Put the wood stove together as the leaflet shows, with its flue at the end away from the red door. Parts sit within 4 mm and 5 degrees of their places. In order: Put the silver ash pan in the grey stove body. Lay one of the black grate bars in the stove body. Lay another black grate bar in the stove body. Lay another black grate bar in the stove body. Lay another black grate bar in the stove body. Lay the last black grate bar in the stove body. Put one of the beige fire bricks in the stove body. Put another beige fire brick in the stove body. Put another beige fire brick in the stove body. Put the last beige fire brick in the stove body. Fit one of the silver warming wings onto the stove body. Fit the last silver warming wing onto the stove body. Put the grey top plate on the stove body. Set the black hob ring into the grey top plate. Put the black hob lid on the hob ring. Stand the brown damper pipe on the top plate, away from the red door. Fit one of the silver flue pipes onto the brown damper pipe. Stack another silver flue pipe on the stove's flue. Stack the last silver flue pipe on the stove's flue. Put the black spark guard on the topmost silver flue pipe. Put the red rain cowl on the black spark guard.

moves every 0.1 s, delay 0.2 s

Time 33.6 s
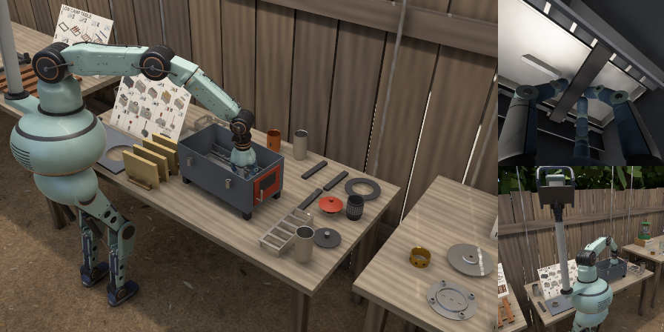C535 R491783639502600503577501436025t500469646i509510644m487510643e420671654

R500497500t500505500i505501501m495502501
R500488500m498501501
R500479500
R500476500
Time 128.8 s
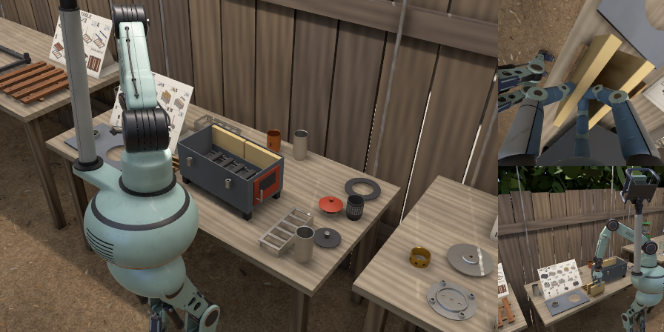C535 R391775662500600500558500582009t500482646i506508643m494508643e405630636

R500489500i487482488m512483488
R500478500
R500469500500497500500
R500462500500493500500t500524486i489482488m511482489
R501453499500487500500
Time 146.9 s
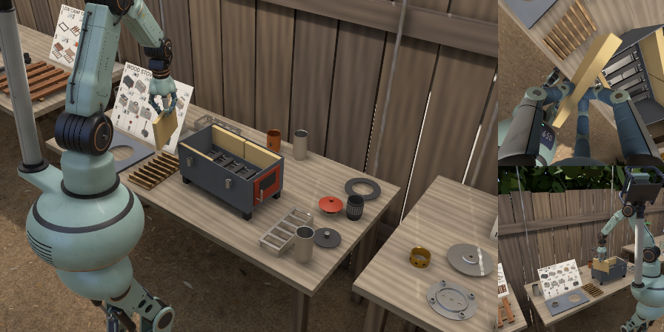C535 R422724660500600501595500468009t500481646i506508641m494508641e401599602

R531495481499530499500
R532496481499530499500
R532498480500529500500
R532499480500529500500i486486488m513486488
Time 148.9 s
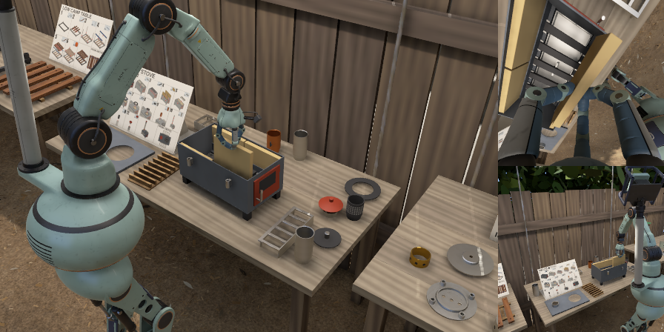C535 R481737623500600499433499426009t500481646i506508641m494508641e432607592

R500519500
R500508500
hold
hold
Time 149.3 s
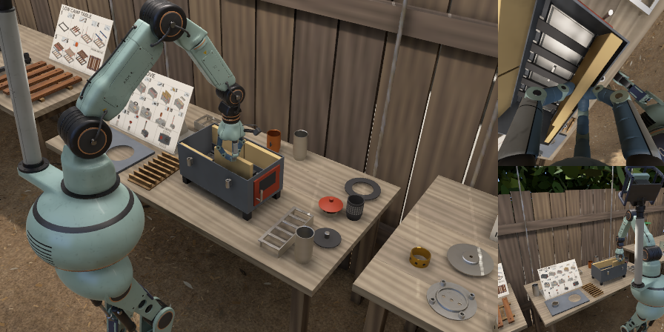C535 R481748623500600499433499426009t500481646i506508641m494508641e437614596

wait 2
R501500499500501500500
R502501498501501500500
R503501496
R503501496501500499500
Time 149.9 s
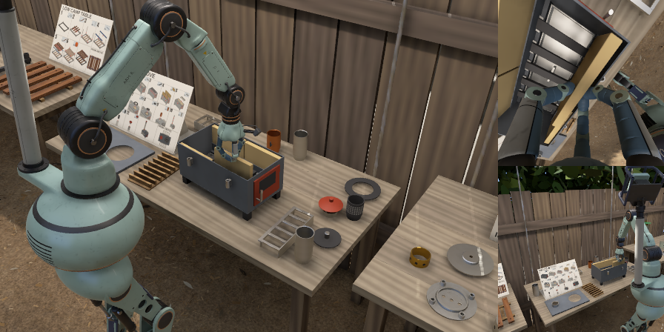C535 R481748623500600499433499426009t500481646i506508641m494508641e438614596

R501501496501501499500
R499501496
R497501496
R496500496
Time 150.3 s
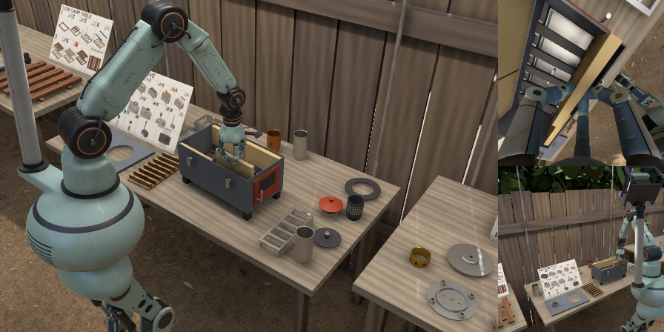C535 R482749622501600501432501427009t500481646i506508641m494508641e439614595

R497500496
R497500496
R496501496
R496501496
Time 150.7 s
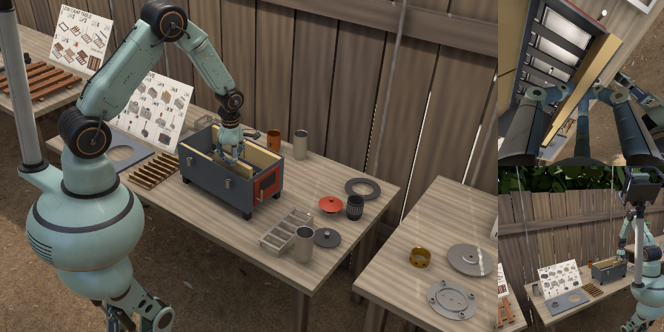C535 R481749620501600501432501427009t500481646i506508641m494508641e438614595

R497501496
R497501497
R498502498
R499504499
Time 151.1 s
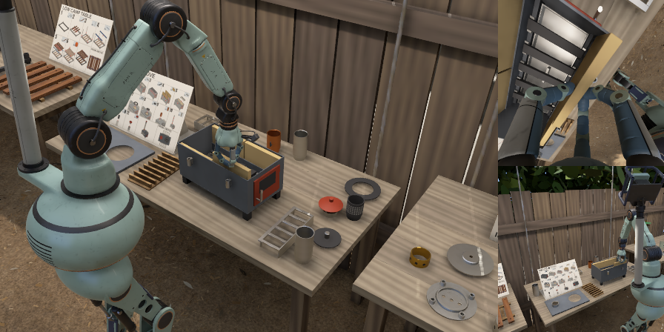C535 R480750618501600501432501427009t500481646i506508641m494508641e438613594

R499505499
R499505500
R500504500
R500504500
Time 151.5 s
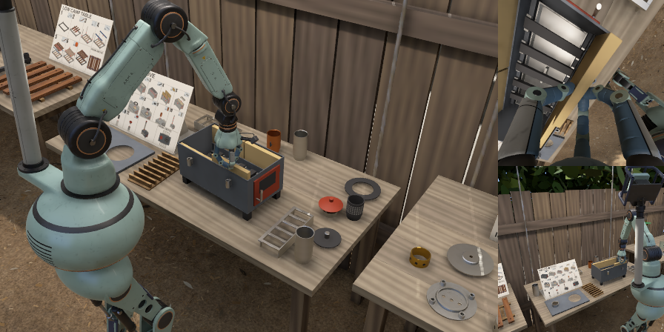C535 R479752618501600501432501427009t500481646i506508641m495508641e439614595

R500503500
hold
R500500500
hold
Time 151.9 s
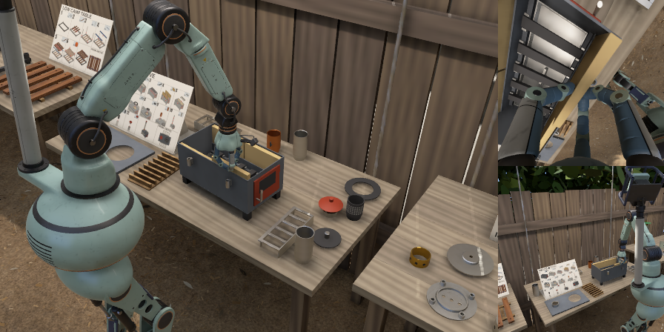C535 R479754618501600501432501427009t500481646i506508641m495508641e440615595

hold
R500500500t500511495i492493495m507493495
Rt500500499i499500500m501500500
Rt500498500i502501500m498501500
Rt500496500i503502500m497502500
Ri503502500m497502500
Rt500498500i507502502m493503502
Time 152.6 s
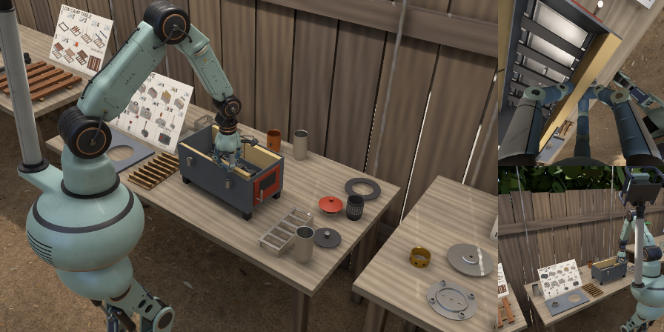C535 R479754618501600501432501427013t500479646i507509642m493509642e440616595

Rt500499500i509502503m491502503
Ri509502503m490502503
R500494499t500499501i507502503m492501503
R500483499i506502503m493502503
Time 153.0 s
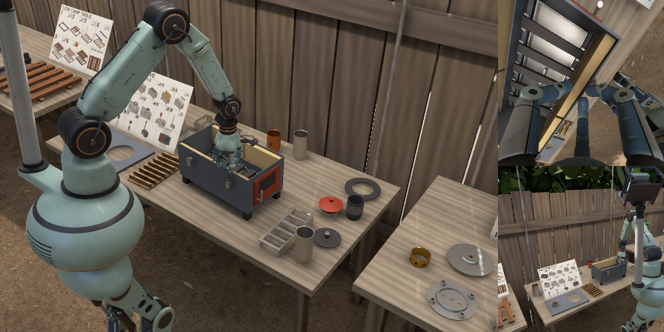C535 R479754618501600501432501427023t500476646i513511643m487511643e440616595

R500475500
R499475500i502500500m499500500
R500481500i501500500
hold
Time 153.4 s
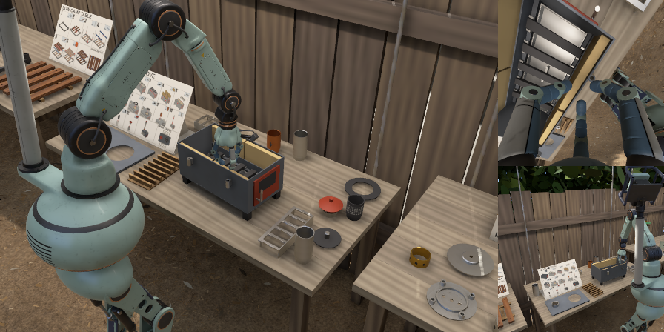C535 R479747618501600501432501427033t500475647i521513647m479513647e437612593

hold
hold
hold
R511500506500499500500t500488500i510506500m489506501
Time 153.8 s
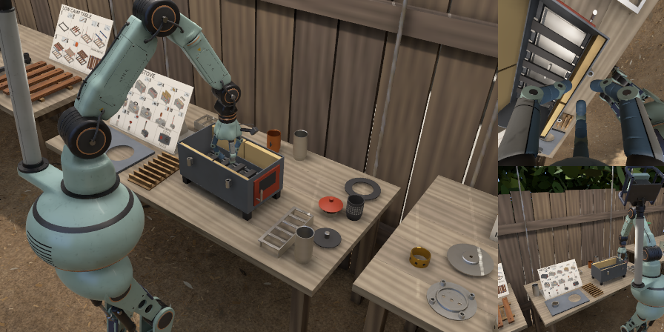C535 R479743618501600501432501427033t500475647i521513647m479512646e434609591

R524500512500498500500t500476500i520512500m479512501
R537501519500497500500t500467500i529517500m471517500
R544501523500497500500t500463500i533519500m467519500
R539503520500498500500t500467500i532518499m469518499
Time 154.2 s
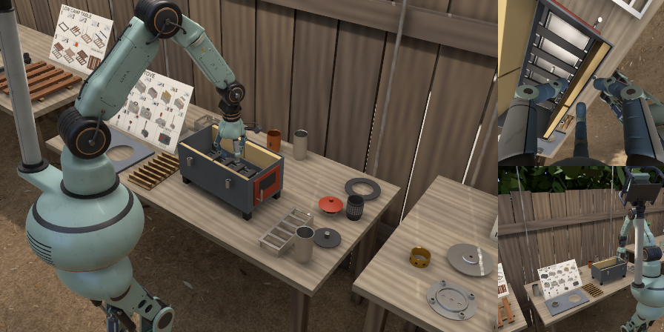C535 R484743620501600501433501426054t500464647i530518647m470517647e437611593

R529504514500498500500t500479499m479512499
R514502507
R504501502t500496499
R500500500
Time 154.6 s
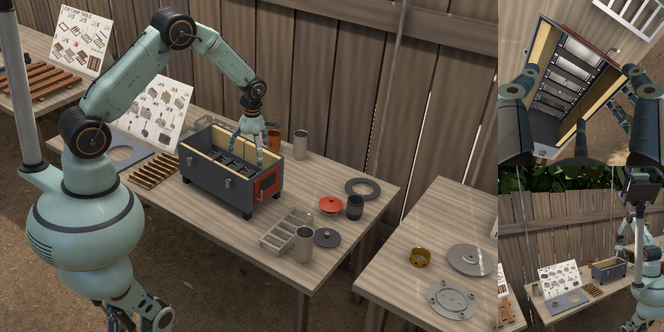C535 R500744628500600500436500423141t500422647i568539647m432539647e445621596

hold
hold
B502497500
B506493500
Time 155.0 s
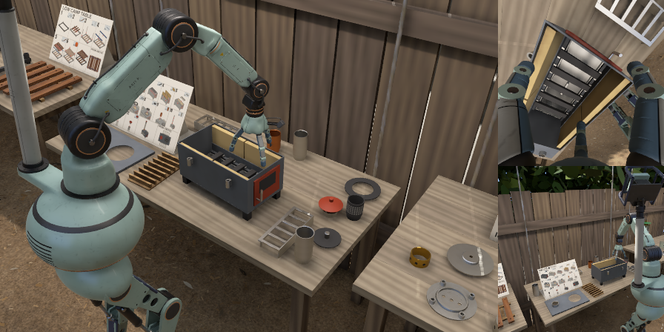C535 R501744629500600501436501423142t500417646i571541646m429541647e445622597

B511488500
B516484500
B519479500
B522476500
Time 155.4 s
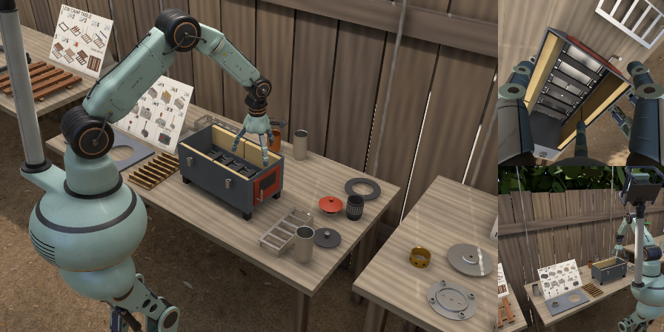C535 R504744629501600501436501423142t500417646i571541646m429541647e449622597

B526472500
B528469500
B530466500
B532465500
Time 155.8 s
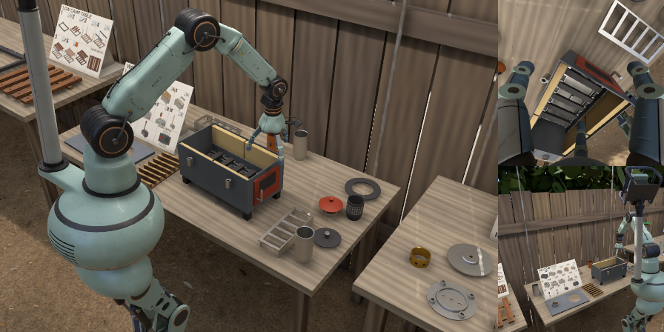C535 R518744630500600501436501423142t500417646i571541646m429541647e463622598

B534463500
B534463500
B534464500
B534464500
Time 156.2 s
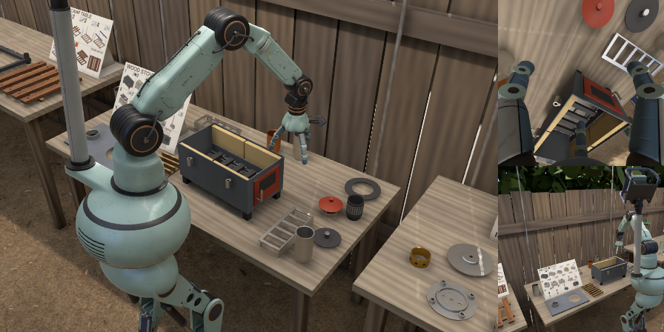C535 R539744632500600501436501423142t500417646i571541646m429541647e483622600

B532465500
B530467500
B527470500
B525473500
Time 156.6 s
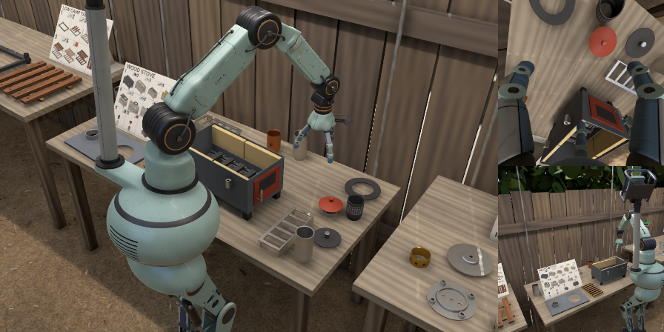C535 R561744635500600501436501423142t500417646i571541646m429541647e505622602

B522476500
B518480500
B514484500
B510489500
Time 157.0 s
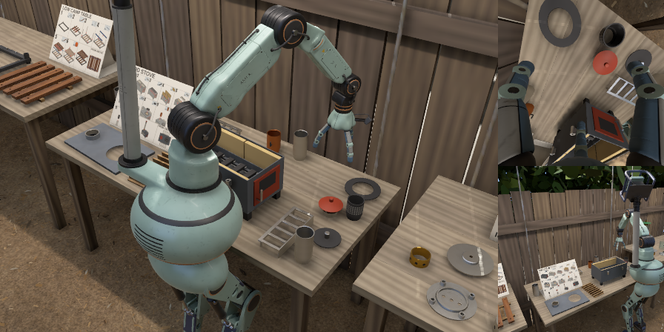C535 R578744636500600501436501423142t500417646i571541646m429541647e521622604

B506494500
hold
hold
hold
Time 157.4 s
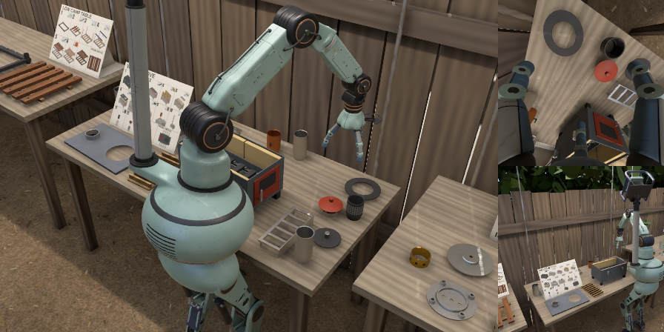C535 R585744637500600501436501423142t500417646i571541646m429541647e528622604

hold
hold
hold
hold
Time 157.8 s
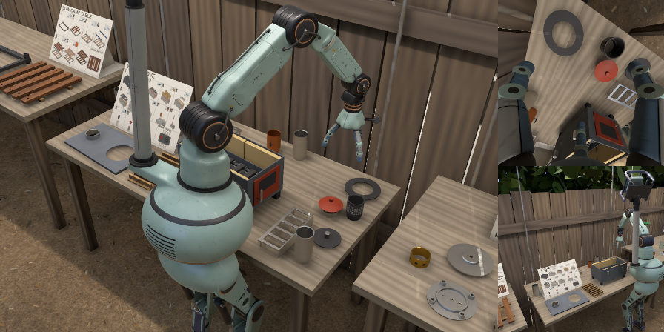C535 R584744637500600501436501423142t500417646i571541646m429541647e528622604

R510501505
R521504511500499500500
R532514516
R537524518500499500500
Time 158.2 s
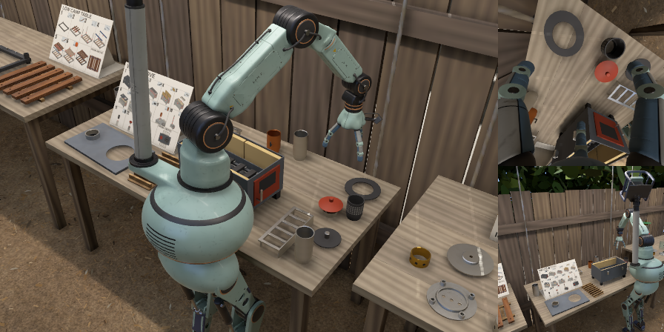C535 R586744637500600501436501423142t500417646i571541646m429541647e529623605

R534537517500498500500
R527547514
R519553510500499499500
R513556507500499499500
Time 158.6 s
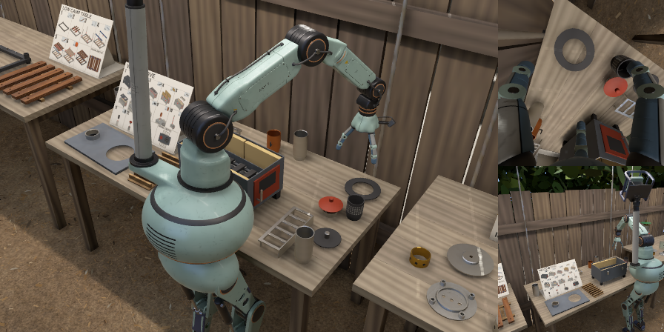C535 R600754645499600500438500422142t500417646i571541646m429541647e539641609

R508554504
R505550502
R502539501501499499500
R501526501
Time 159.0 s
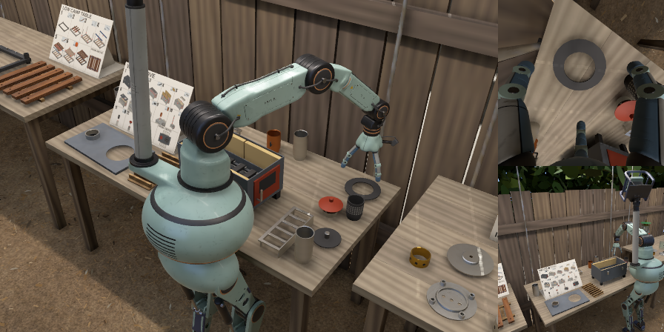C535 R606777648499600500439499421142t500417646i571541646m429541647e545664613

R500512501
hold
hold
hold
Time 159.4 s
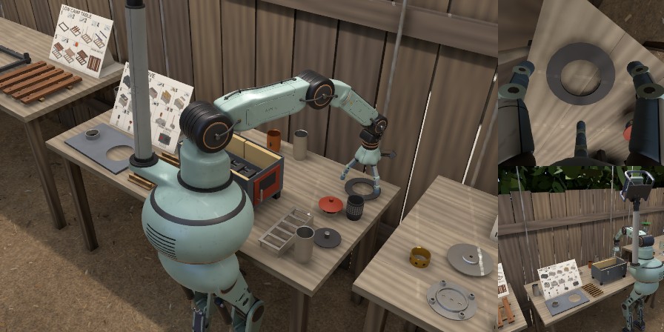C535 R607790648500600500440500420142t500417646i571541646m429541647e546675613

R501511499499500500500
R501522499
R500526500
R500522501
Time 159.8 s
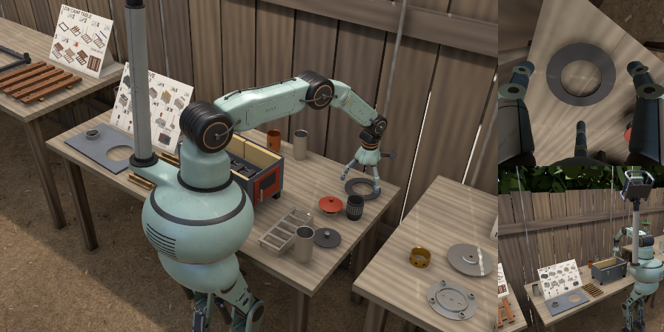C535 R607791648500600500440500420142t500417646i571541646m429541647e546677613

R500514500
hold
hold
hold
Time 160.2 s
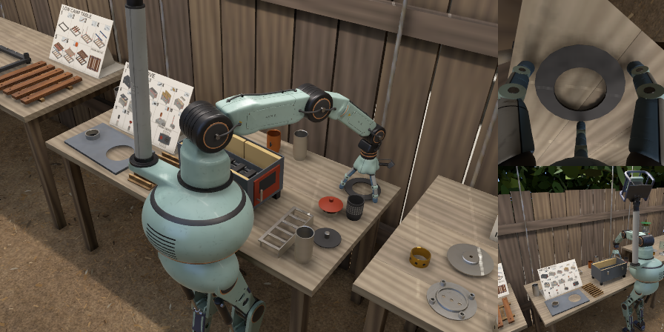C535 R607801648500600499440499420142t500417646i571541646m429541647e546687613

Rt500513500i489494500m510494500
hold
Rt500511500i491495500m509495500
Rt500501502i498499502m503498502
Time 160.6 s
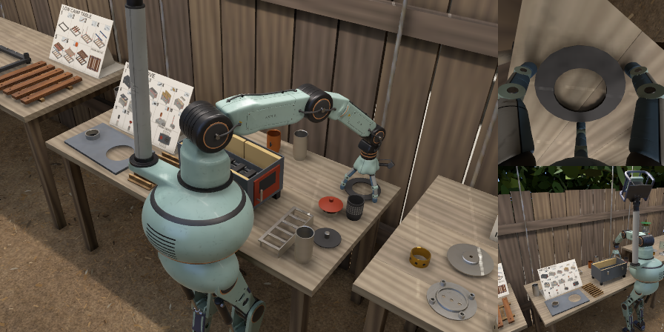C535 R607801648500600500440500420134t500424647i565537647m435537648e546687613

Rt500510504i485491505m516490505
Rt500520504i472484504m528483504
Rt500522503i470483502m530482503
hold
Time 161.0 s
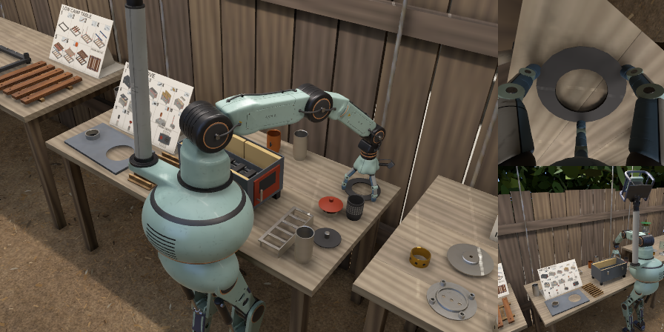C535 R607800648500600500440500420128t500427648i561535648m438536648e546687613

Ri471485501m530482502
Ri471486501
hold
R500496500
R500486500
R494477503
R481472506
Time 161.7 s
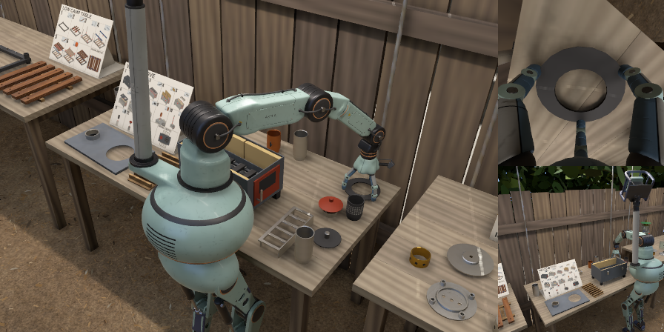C535 R607800648500600499440499420126t500428648i560534649m438536648e546686613

R469480510i471488501m530482502
R460495513500500500500
R465510510
R480516506
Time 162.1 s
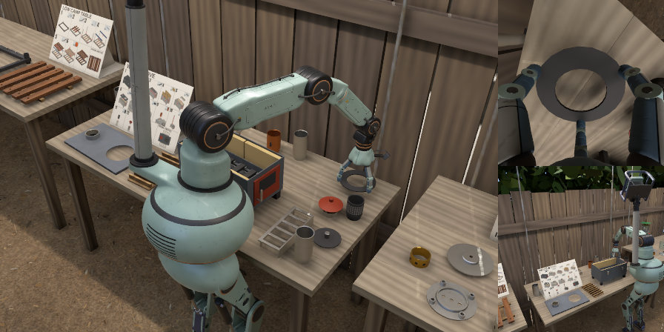C535 R600791650500600500440500420126t500428648i560534649m438536648e544671616

R493513502
R498507500
hold
hold
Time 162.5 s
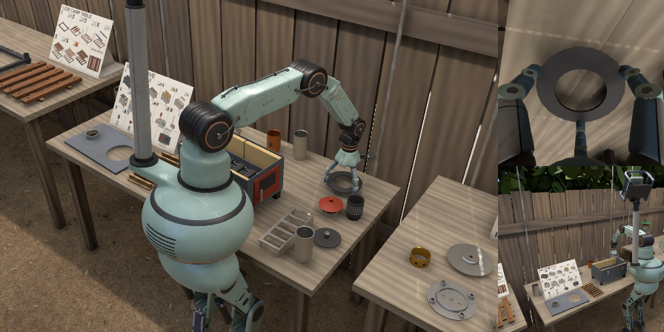C535 R590796653500600499440500420126t500428648i560534649m437535648e541669620

hold
R500500500m531481502
R500502500
R500504500
R500504500
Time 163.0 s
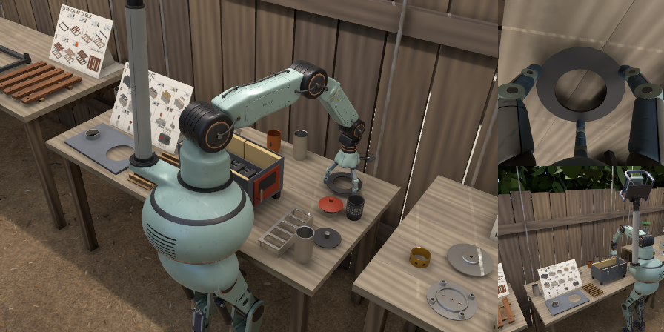C535 R590797653500600499440500420126t500428648i560534649m437535648e541670620

R500504500
R500504500
R500504500
R500503500
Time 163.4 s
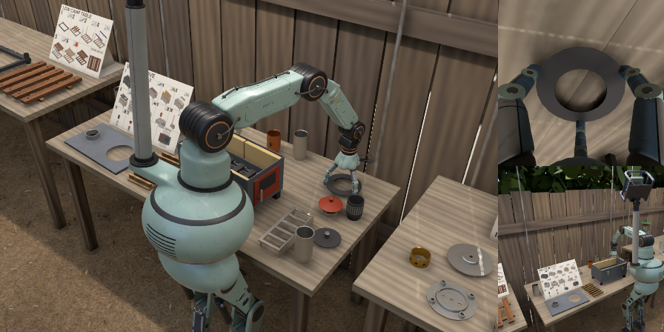C535 R590799653500600500440500420126t500428648i560534649m437535648e541672620

R500499500
hold
R500499500
hold
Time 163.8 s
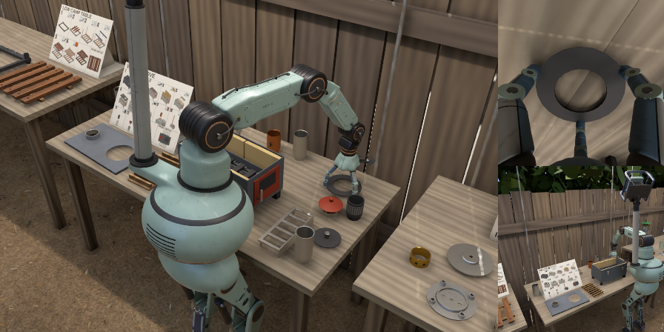C535 R590800653500600499440500420126t500428648i560534649m437535648e541673620

hold
Rt499521502i472489501m532482502
R500500500t499513502i481493502m521488503
Rt500503501i496498501m505497501
Rt500498500i501500500m499500500
Rt500496500i503501500m497501500
Rt500493500i506503501m496502501
Rt500493499i508505499m495504500
Rm497503499
Ri503502498m498502499
R500497500m499501499
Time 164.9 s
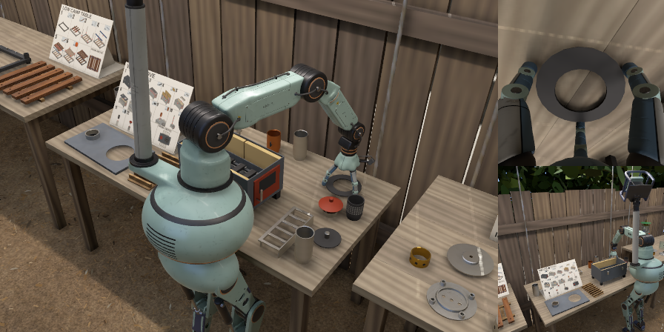C535 R590800653500600500440500420142t500419648i567538649m431539648e541673620

R500486500i501501499
R500476500
R499475499i501501500
R499479499
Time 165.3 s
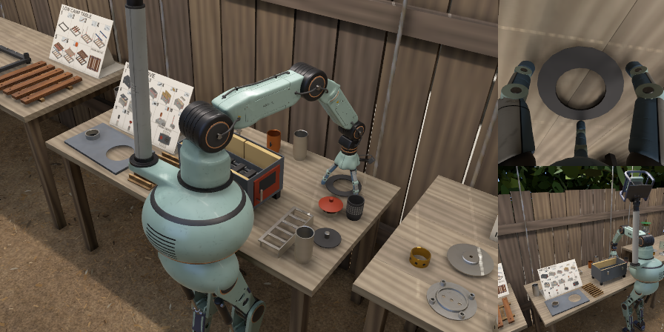C535 R590798653500600500440500420142t500418647i570540647m429540647e541671620

R500489500
hold
hold
R500500500
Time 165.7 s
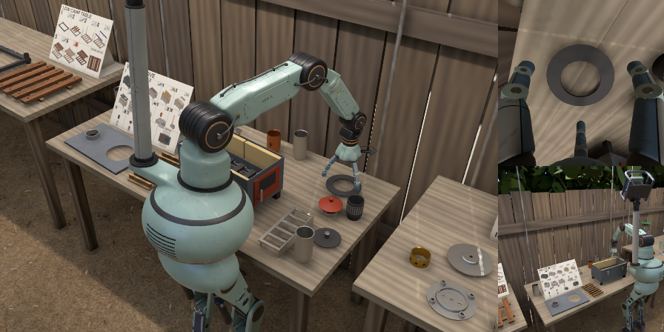C535 R590789653500600500440500420142t500418647i571541647m429541647e540663619

R500497500t500509500i493496500m507496500
R500487500t500512500i490494500m510494500
R499478500t500510499i491495499m509495499
R499472499t500508499i492495499m509495499
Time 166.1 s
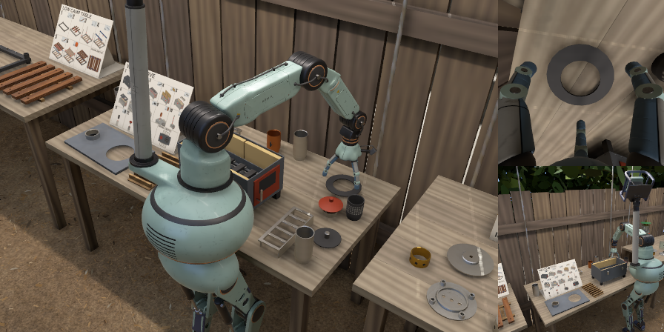C535 R590788653500600500440500420138t500423648i567538647m434538647e540662619

R500469499t500506500i491495500m509495500
R500468500t500506500i490494500m510494500
R500468500t500506500i490494500m511494500
R500468500t500507500i490494500m510494500
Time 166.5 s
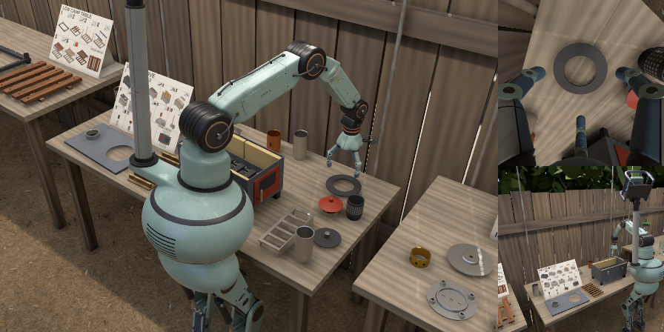C535 R590775653501600500440500420112t500434647i555532647m445531647e538653618

R500469500t500507500i490494500m510495500
R500468500t500508500i496498500m504498500
R500468499t500508500i496498500m504498500
R500469500t500509500
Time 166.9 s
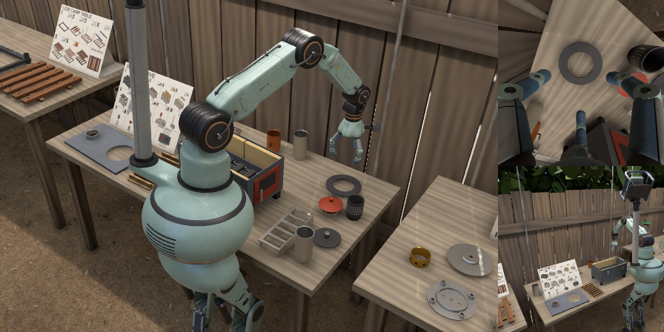C535 R590761653500600500440500420088t500443647i543525647m458525647e535643616

R500470500t500498500i497498500m503498500
R500474500t500506499i488493498m512493498
R500481500t500501500i499500500m501499500
R500490500t500510499i492495499m507496499
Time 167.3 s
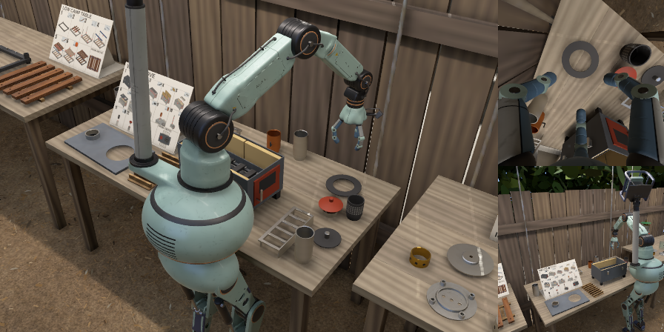C535 R590748653500600500440500420079t500449647i540523647m461523647e532634613

R500497500t500502500i505503501m494503501
hold
hold
hold
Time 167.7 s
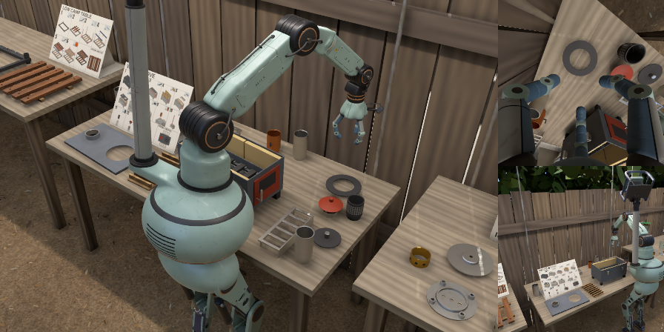C535 R590744653500600500440500420069t500455646i536521647m464521646e530631612

B500502500
B499505500
B499507500
B498510500
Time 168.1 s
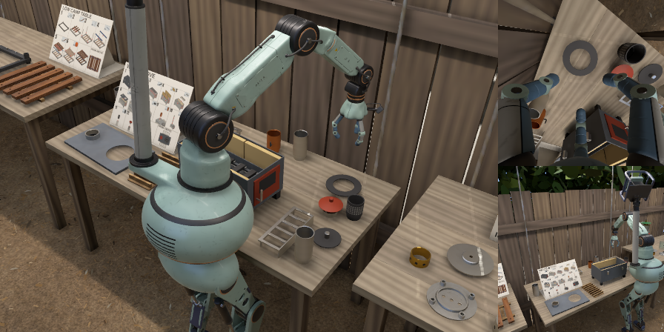C535 R589744653500600500440500420076t500454646i540523647m460523647e530631613

B498513500
B498516500
B497518500
B497520500
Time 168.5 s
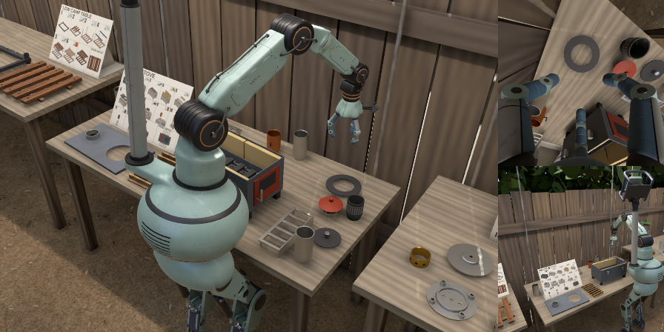C535 R585744656500600500440500420076t500454646i540523647m460523647e527631614

B496523500
B496526500
B496528500
B496529500
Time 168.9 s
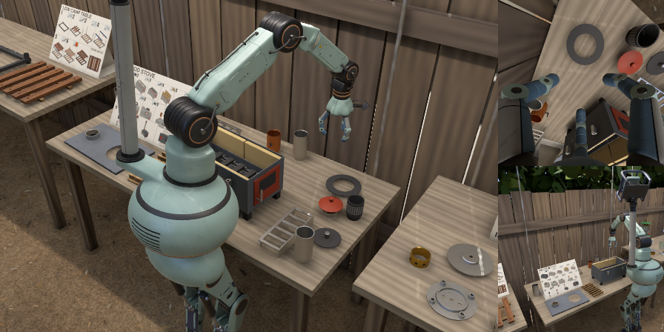C535 R577744660500600500440500420076t500454646i540523647m460523647e519631619

B495531500
B494532501
B494534501
B495536500
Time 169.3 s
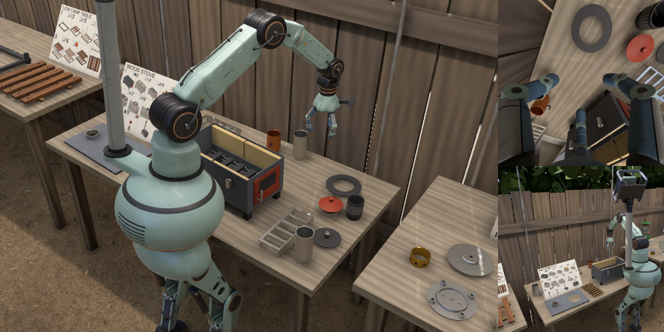C535 R565744667500600500440500420076t500454646i540523647m460523647e507631625

B495537500
B494538500
B494538500
B494539500
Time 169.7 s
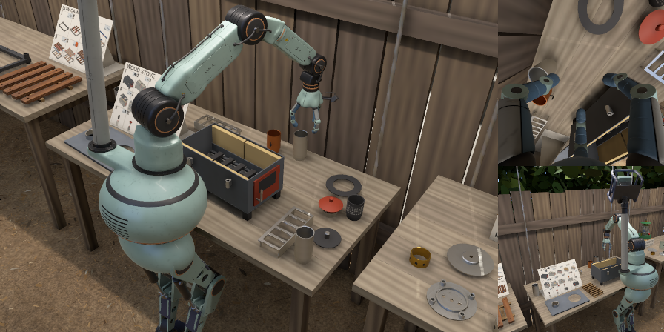C535 R551744675500600500440500420076t500454646i540523647m460523647e493631633

B494539500
B493540500
B493540500
B494539500
